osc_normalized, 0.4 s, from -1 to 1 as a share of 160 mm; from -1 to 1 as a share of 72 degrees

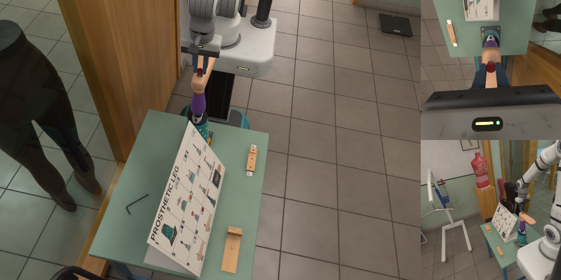R 386 -18 420, -1 0 -100, 3 -100 0, 18. Base. Camera 1109 108 1105, -56 -5 -82, -19 98 6

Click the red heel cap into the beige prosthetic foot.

[-0.023, -0.005, -0.065, 0.000, 0.000, 0.000, 1.00, 0.000, 0.000, 0.000]
